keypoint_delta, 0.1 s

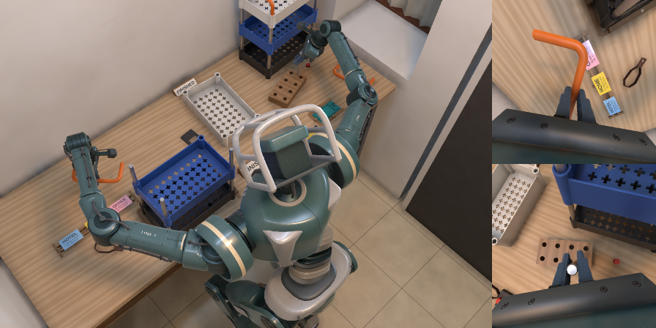R 216 1453 1436, -47 87 12, 24 -1 97, 13. L -488 1465 890, 1 100 0, -1 0 -100, 13. Base. Camera 2317, 1 84 55, 100 -1 0

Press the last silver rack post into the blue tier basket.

R472478471502500500492500476 L500500500500500513500500487 B500500500
